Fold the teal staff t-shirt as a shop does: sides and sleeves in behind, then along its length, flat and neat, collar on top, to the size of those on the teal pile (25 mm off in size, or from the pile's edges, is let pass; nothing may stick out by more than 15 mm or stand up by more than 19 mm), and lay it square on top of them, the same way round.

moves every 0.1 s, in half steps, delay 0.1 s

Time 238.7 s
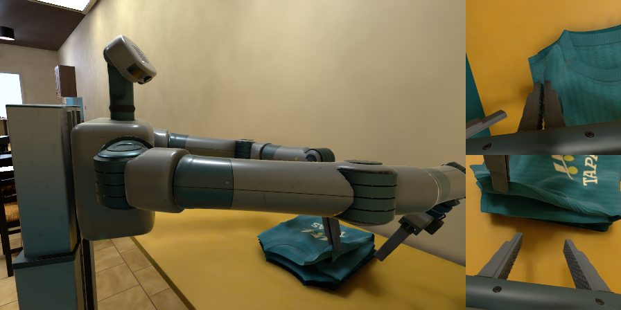C511 R611599413470589535576500565072e554533351 L579600417519593467442537573004e515545506

R466506499509500507500 L490484515476504483500
R463504497509500507500e496508470 L488484518475504481500
R459504495509500507500 L486482518475504481500
R455506494509500509500 L488482518475504481500
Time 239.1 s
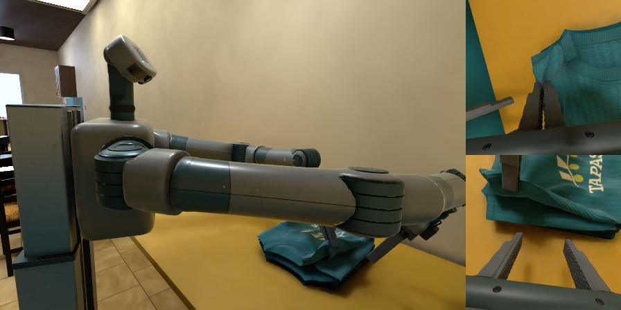C511 R605600413467586539576500565072e553534345 L578597419527585454449553567004e510550519

R451508492511500509500 L488486518478504483500
R449510493511500509500 L492488515482504484500
R449510493509500509500 L493492509487502490500
R451508496509500509500 L495494505
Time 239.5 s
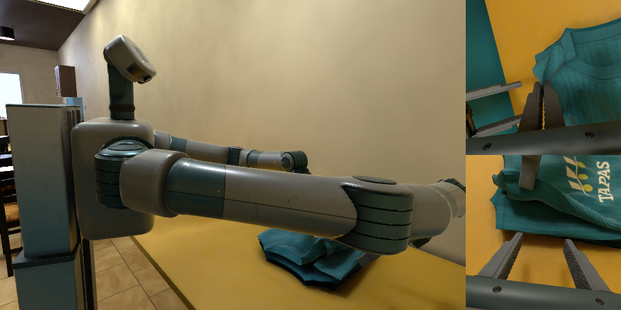C511 R597602411463582544576500565072e550537336 L577595422534576444455565562004e506556528

R454508502507500507500
R458510506507500505500
R463510509504500503500 L498498500500500498500
R465508509504500503500
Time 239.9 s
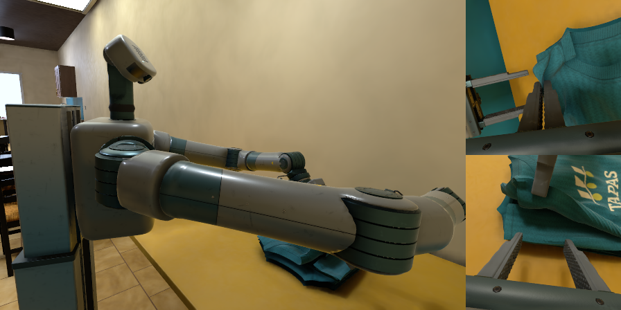C511 R590604412460579547576500565072e548539330 L577595422534575443456566561004e505557529

R467508512
R468508514503500504500
R470510516
R474508518502500502500
